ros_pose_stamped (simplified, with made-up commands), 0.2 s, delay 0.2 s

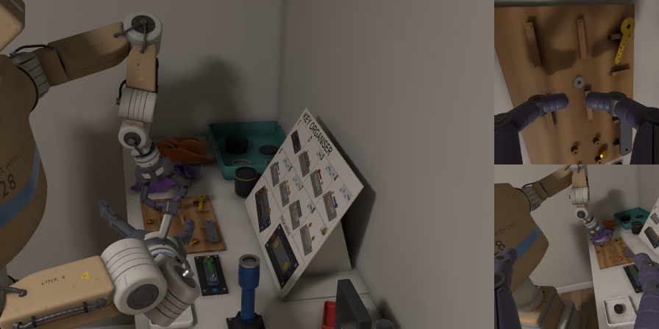R 384 -162 1131, -29 95 -7, 91 26 -33, 126, tips 0 -74 146, 0 74 147. L 336 349 862, 30 21 -93, 93 17 34, 16, tips 0 17 130, 0 -16 131. Base. Camera 587 -1134 1716, -4 90 -44, 100 6 3
right_pose: {position: {x: 0.3842, y: -0.1619, z: 1.1315}, orientation: {x: -0.526, y: -0.508, z: -0.307, w: 0.609}}
right_gripper: {position: 0.1261}
right_thumb: {thumb_x: 0.0000, thumb_y: -0.0744, thumb_z: 0.1461}
right_index: {index_x: 0.0000, index_y: 0.0736, index_z: 0.1467}
left_pose: {position: {x: 0.3361, y: 0.3486, z: 0.8616}, orientation: {x: 0.620, y: 0.762, z: 0.179, w: 0.053}}
left_gripper: {position: 0.0159}
left_thumb: {thumb_x: 0.0000, thumb_y: 0.0167, thumb_z: 0.1302}
left_index: {index_x: 0.0000, index_y: -0.0158, index_z: 0.1305}
base: {forward: 0.0000, left: 0.0000, turn_left: 0.000}

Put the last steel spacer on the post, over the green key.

right_pose: {position: {x: 0.3840, y: -0.1604, z: 1.1317}, orientation: {x: -0.526, y: -0.508, z: -0.308, w: 0.608}}
left_pose: {position: {x: 0.3461, y: 0.3571, z: 0.8424}, orientation: {x: 0.630, y: 0.776, z: 0.029, w: 0.009}}
left_gripper: {position: 0.0160}
left_thumb: {thumb_x: 0.0000, thumb_y: 0.0167, thumb_z: 0.1301}
left_index: {index_x: 0.0000, index_y: -0.0159, index_z: 0.1304}
base: {forward: 0.0003, left: -0.0001, turn_left: 0.000}
